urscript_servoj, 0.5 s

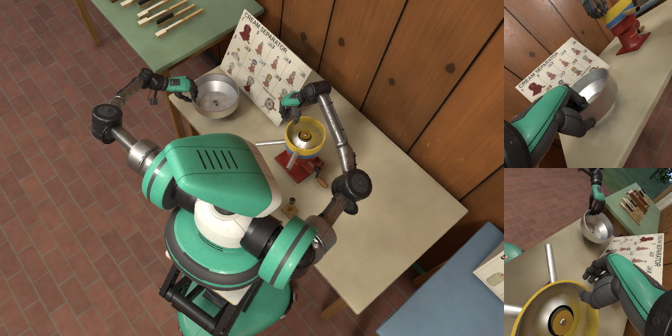R joints 90 11 -68 70 89 -83 -28, 531 69 241, -6 -17 -98, 7 98 -17, 21, tips 15 29 124, 21 65 126, 4 65 126, -13 64 121, -28 67 109. L joints 50 87 -67 71 163 -56 -101, 470 501 97, 24 -25 -94, -64 69 -35, 0, tips 16 -37 124, 23 -52 125, 4 -51 126, -12 -55 121, -28 -67 109. Torso joints 214. Base. Camera -249 -277 1502, 38 25 -89, 56 -83 1
servoj([1.5654, 0.1892, -1.1867, 1.2296, 1.5543, -1.4469, -0.4880]) # right
rq_move(200) # right
set_thumb([0.015, 0.029, 0.124]) # right
set_index([0.021, 0.065, 0.126]) # right
set_middle([0.004, 0.065, 0.126]) # right
set_ring([-0.013, 0.064, 0.121]) # right
set_little([-0.028, 0.067, 0.109]) # right
servoj([0.8769, 1.5110, -1.1766, 1.2316, 2.8482, -0.9832, -1.7675]) # left
rq_move(255) # left
set_thumb([0.016, -0.037, 0.124]) # left
set_index([0.023, -0.052, 0.125]) # left
set_middle([0.004, -0.051, 0.126]) # left
set_ring([-0.012, -0.055, 0.121]) # left
set_little([-0.028, -0.067, 0.109]) # left
set_torso([0.214])
set_base([0.000, 0.000, 0.0000])

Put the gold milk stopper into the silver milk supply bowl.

servoj([1.5274, 0.4143, -1.1253, 1.6734, 1.6676, -1.4823, -0.4223]) # right
rq_move(168) # right
set_thumb([0.015, 0.023, 0.124]) # right
set_index([0.021, 0.071, 0.126]) # right
set_middle([0.004, 0.071, 0.126]) # right
set_ring([-0.013, 0.070, 0.121]) # right
set_little([-0.027, 0.073, 0.109]) # right
servoj([0.8313, 1.7519, -1.0279, 1.6770, 2.8158, -0.8484, -1.5725]) # left
set_thumb([0.019, -0.069, 0.108]) # left
set_index([0.020, -0.035, 0.117]) # left
set_middle([0.004, -0.041, 0.121]) # left
set_ring([-0.012, -0.052, 0.120]) # left
set_little([-0.027, -0.063, 0.108]) # left
set_base([0.000, 0.000, -0.0004])
